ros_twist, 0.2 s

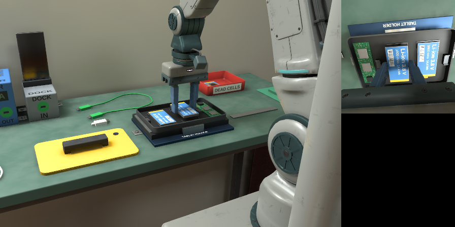R 471 6 51, 0 0 -100, 2 100 0, 43. Base. Camera -265 424 409, 81 -42 -41, -45 -89 1

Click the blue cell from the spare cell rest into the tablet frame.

twist: {linear: {x: -0.001, y: -0.004, z: -0.022}, angular: {x: 0.00, y: 0.00, z: 0.00}}
gripper: {position: 0.037}
cmd_vel: {linear: {x: 0.000, y: 0.000}, angular: {z: 0.00}}
